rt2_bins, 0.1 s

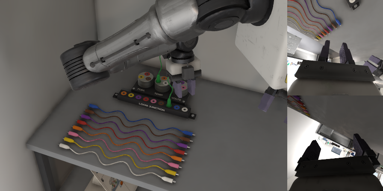R 126 -67 983, -36 61 -71, -31 -79 -52, 94. L 275 174 1014, -29 -1 -96, -1 -100 1, 31. Base. Camera -582 568 1827, 71 -22 -66, -29 -96 0

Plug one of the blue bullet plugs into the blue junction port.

0 128 128 128 128 128 128 0 125 126 120 126 138 145 171 128 128 128
